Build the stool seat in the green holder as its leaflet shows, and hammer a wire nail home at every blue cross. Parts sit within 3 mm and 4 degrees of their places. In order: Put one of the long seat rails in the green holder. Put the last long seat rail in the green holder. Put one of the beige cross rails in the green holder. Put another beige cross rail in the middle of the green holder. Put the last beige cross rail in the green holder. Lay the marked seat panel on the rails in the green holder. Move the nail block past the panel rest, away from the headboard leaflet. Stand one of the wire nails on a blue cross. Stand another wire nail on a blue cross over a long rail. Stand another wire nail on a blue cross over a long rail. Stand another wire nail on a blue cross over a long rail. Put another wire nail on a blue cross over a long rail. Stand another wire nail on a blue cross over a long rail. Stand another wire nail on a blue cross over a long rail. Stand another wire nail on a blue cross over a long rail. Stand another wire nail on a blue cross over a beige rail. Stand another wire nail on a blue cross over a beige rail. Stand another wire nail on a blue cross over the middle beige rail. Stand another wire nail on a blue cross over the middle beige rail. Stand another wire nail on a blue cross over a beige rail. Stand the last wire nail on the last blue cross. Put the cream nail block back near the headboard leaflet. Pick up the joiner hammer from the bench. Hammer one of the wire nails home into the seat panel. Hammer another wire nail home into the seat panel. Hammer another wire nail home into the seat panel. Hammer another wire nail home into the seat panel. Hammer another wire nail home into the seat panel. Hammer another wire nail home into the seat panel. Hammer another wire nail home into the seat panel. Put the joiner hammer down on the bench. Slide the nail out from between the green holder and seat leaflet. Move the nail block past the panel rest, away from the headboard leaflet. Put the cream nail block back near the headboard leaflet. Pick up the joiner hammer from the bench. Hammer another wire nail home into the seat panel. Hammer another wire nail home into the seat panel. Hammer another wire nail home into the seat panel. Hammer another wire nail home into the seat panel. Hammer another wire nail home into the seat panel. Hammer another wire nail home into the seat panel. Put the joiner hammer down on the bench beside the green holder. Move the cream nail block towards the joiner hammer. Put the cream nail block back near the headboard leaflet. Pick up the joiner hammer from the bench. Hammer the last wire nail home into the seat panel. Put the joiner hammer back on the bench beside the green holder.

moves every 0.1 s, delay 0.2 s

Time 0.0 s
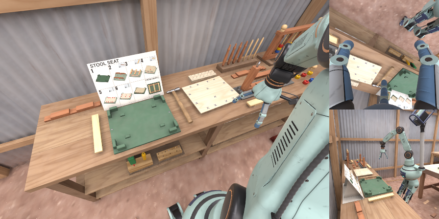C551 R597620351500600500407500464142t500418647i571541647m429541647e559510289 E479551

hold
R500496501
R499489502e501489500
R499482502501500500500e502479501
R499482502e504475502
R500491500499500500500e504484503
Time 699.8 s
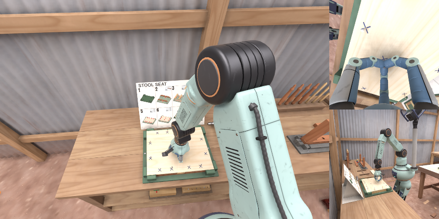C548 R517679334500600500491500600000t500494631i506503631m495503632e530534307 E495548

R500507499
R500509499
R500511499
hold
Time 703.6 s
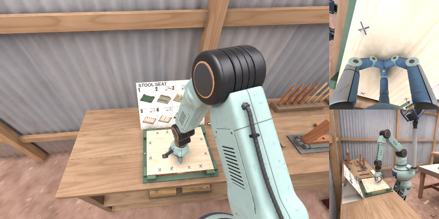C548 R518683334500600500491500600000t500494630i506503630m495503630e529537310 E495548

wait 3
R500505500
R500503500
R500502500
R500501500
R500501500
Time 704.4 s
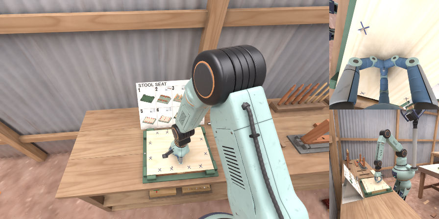C548 R518683334500600500491500600000t500494630i506503630m495503631e529537310 E495548

R500501500
Rt500516486
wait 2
Rt500509494i487493490m512493490
Rt500501500i499500500m501500500
Rt500498500i502501500m498501500
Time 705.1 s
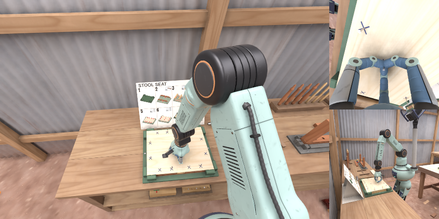C548 R518682334500600500491500600000t500494631i506502631m495502631e529537310 E495548

Rt500496500i503502500m497502500
Rt500492500i506504500m493505500
Rt500491501i507505501m492505500
Rt500494501m492505501
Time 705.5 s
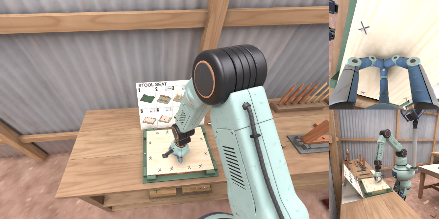C548 R518682334500600500491500600000t500492631i508503631m493503632e529537310 E495548

Rt500497501i503502501m494504501
R500500500t500499501m498501501
R500498500t500499502i500500501
Rt500501500i499499500m501499500
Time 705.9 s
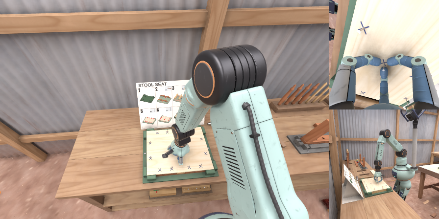C548 R518682334500600500491500600016t500484631i514508632m486508631e529537310 E495548

Rt500503499i498499499m502499499
R500500499t500501500i500500501m501499501
Ri500500501m501500501
hold
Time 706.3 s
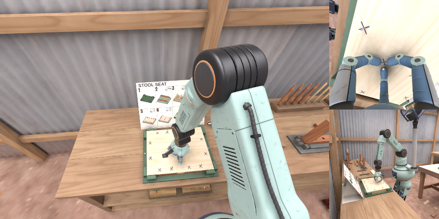C548 R518682334500600500491500600015t500485632i513507632m486508632e529536310 E495548

hold
R500490500
R500478500
R500465500
R503458500
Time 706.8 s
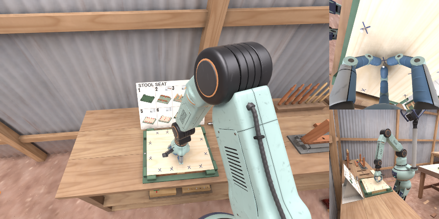C548 R518679334500600500491500600015t500484633i514508633m486508633e530535308 E495548

R520463499
R539474498
R552487499
R558496499
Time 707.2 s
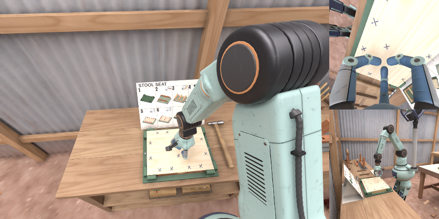C548 R524663334500600500491500600015t500484633i514508633m486508633e536523298 E495548

R561500499
R561501498500501499500
R561501498
R562500498
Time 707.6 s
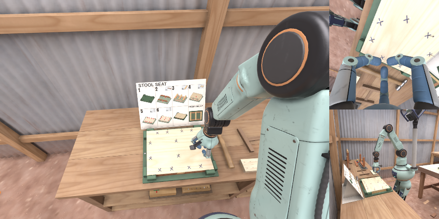C548 R549660334499600500491500600015t500484633i514508633m486508633e549520295 E495548

R561500498
R562501498
R562501498
R563501499
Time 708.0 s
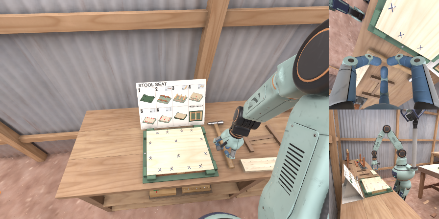C548 R576660333499600500491500600015t500484633i514508633m486508633e562520294 E495548

R562501499500501499500
R562501499
R562501498
R563501498
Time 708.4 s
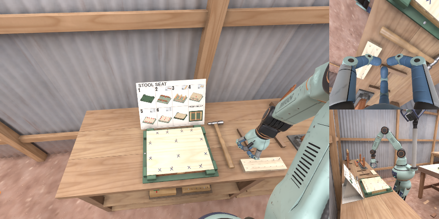C548 R603660332499600500492499600015t500484633i514508633m486508633e576523294 E495548

R562501499
R561502499
R556510499
R548519499
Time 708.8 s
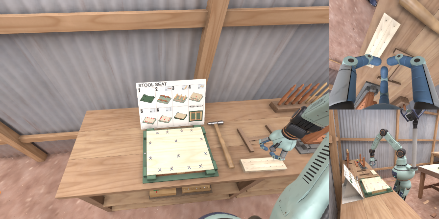C548 R630660332499600500492500600015t500484633i514508633m486508633e590529293 E495548

R529530499500501499500
R510537500
R500533501
R498523500
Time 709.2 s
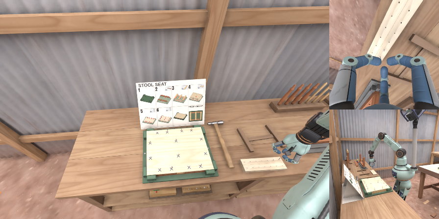C548 R647670332499600500493500600015t500484633i514508633m486508633e603539295 E495548

R499512500
R500504500
hold
hold
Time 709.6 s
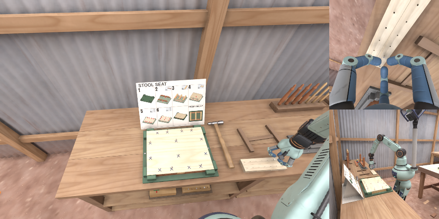C548 R647679332500600500493500600015t500484633i514508633m486508633e607546299 E495548

hold
R500506500
R500512500
R500514501
R500513501
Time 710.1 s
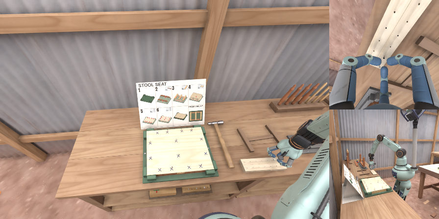C548 R647680332500600500493500600015t500484633i514508633m486508633e607547299 E495548

R500511500
R500510499
hold
R500502500
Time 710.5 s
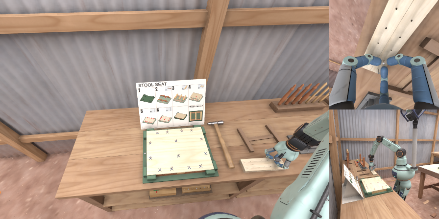C548 R647685332500600500493500600015t500484633i514508633m486508633e609551301 E495548

hold
Rt500505500i495497500m504497500
hold
Rt500505500i495497500m505497500
Rt500505500i495497500m505497500
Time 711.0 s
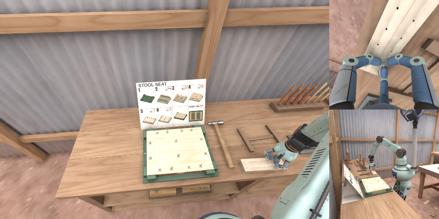C548 R647687332500600500493500600011t500487633i512506633m488507633e609552301 E495548

Rt500505500i495497500m505497500
Rt500505500i495498500m505497500
Rt500501499i498499498m502499498
Rt500502498i496498496m504498496
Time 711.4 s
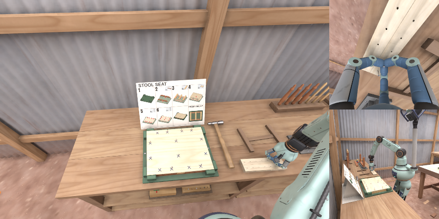C548 R647687332500600500493500600000t500492633i506504634m493504634e609552301 E495548

Rt500501497
hold
Rt500501499
hold
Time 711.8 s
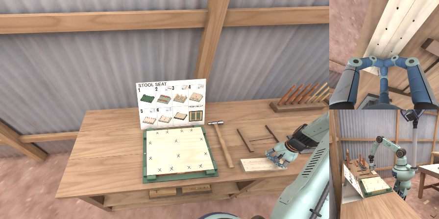C548 R647687332500600500493500600000t500493632i506503633m493504633e609552301 E495548

hold
Rt500506496i491496492m509495492
Rt500512491i483492484m517490484
Rt500517485i476488474m523487474
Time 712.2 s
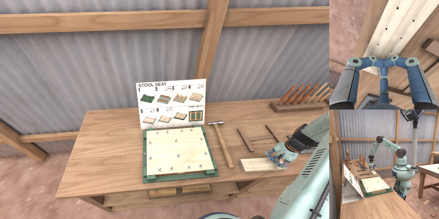C548 R647687332500600500493500600000t500493632i506503633m493504633e609552301 E495548

Rt500517485
R500498500m522488476
R500496500
R500495500i477487475
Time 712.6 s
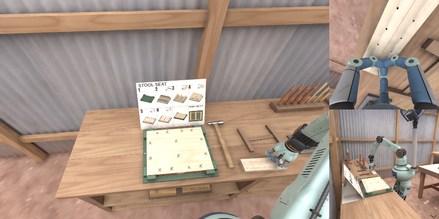C548 R647687332500600500493500600000t500494631i506502632m494503632e609552301 E495548

R500496500
R500498500
hold
hold
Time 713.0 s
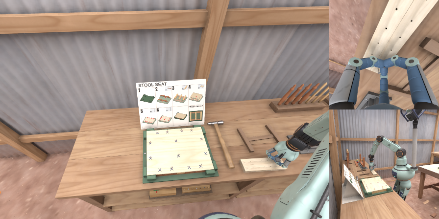C548 R647685332500600500493500600000t500494631i506502632m494503632e609550300 E495548

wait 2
R500501500
R500503500
R500503500
R500503500
R500503500m522488477
R500503500
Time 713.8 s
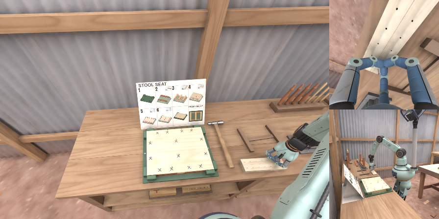C548 R647686332500600500493500600000t500494631i506502632m494503632e609551301 E495548

hold
hold
hold
Rt500509493i487492489m513493490
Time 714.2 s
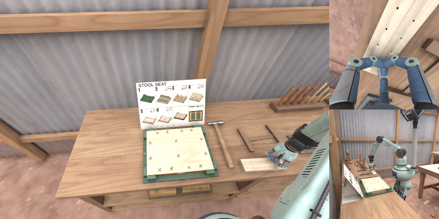C548 R647687332500600500493500600000t500494631i506502632m494503632e609552301 E495548

Rt500500499i499500500m501500500
Rt500498500i502501500m498501500
Rt500496500i504502500m496502500
Rt500494500i506504500m495503499
Rt500493501i505504500m495503500
Rt500496501m497502501
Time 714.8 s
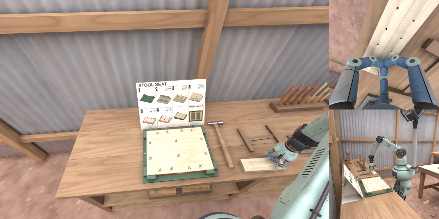C548 R647687332500600500493500600000t500492632i507503632m492504633e609552301 E495548

Ri501501501
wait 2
Rt500505500i495498500m505498500
hold
Rt500505500i495497500m505497500
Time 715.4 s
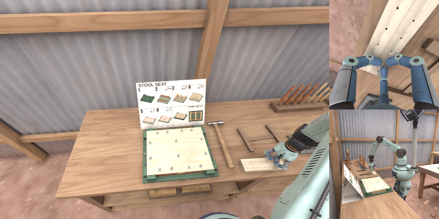C548 R647687332500600500493500600012t500486632i512507633m487507633e609552301 E495548

Rt500505500i495497500m505497500
Rt500505500i495497500m505497500
Rt500500499i499499499m501499499
Rt500501498i496498496m504498496
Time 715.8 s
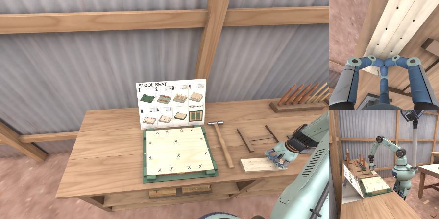C548 R647687332500600500493500600001t500492633i507504633m493504633e609552301 E495548

hold
Rt500503498i495498496m505497496
Rt500503499i495499497
hold
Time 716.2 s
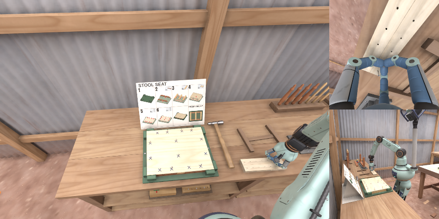C548 R647687332500600500493500600000t500492632i507503633m493504633e609552301 E495548

hold
Rt500506496i489495492m511494492
Rt500513490i481491483m518490483
Rt500518484i475488473m525486473
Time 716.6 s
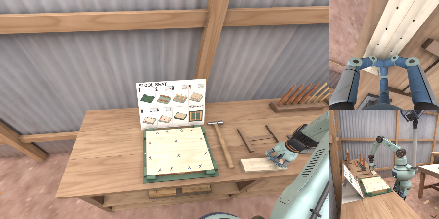C548 R647687332500600500493500600000t500493632i507503633m493504633e609552301 E495548

Ri476487474
R499498500t500517485
R499496500
R500495500
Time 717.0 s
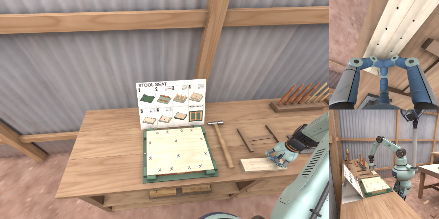C548 R647687332500600500493500600000t500494632i506503632m494503632e609552301 E495548

R500496500
R500497500
hold
hold
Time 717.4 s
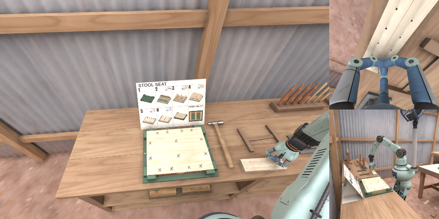C548 R646685332500600500493500600000t500494632i506503632m494503632e609550301 E495548

hold
hold
R500493500
R500484500
R500474500
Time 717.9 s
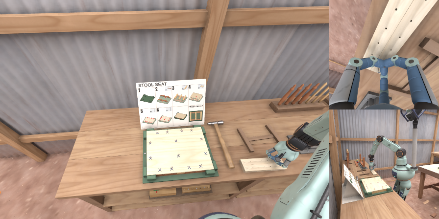C548 R646685332500600500493500600000t500494632i506503632m494503632e608550300 E495548

R499466500
R496456501500498500500
R488452504499494500500
R468467511499484500500
